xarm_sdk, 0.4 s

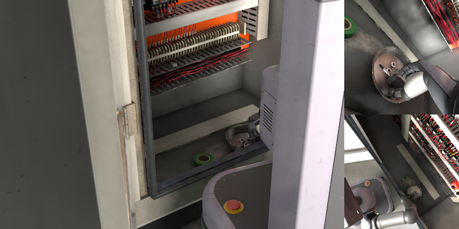R 433 -104 156, 0 -4 -100, 100 3 0, 44, tips 13 11 104, 18 67 105, 3 68 105, -11 68 102. Camera -789 563 1066, 82 -26 -51, -33 -94 -4
arm.set_servo_cartesian([432.5, -104.0, 155.9, -179.8, 2.1, 91.6])
arm.set_gripper_position(462)
arm.move_thumb(13.0, 10.9, 104.3)
arm.move_index(17.7, 67.0, 104.9)
arm.move_middle(3.0, 67.7, 104.7)
arm.move_ring(-10.6, 68.1, 101.8)

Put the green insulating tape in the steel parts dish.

arm.set_servo_cartesian([432.0, -104.0, 184.9, -179.9, 2.1, 91.6])
arm.set_gripper_position(467)
arm.move_thumb(13.1, 10.7, 104.2)
arm.move_index(17.7, 67.9, 104.9)
arm.move_middle(3.0, 67.5, 104.7)
arm.move_ring(-10.6, 68.1, 101.7)
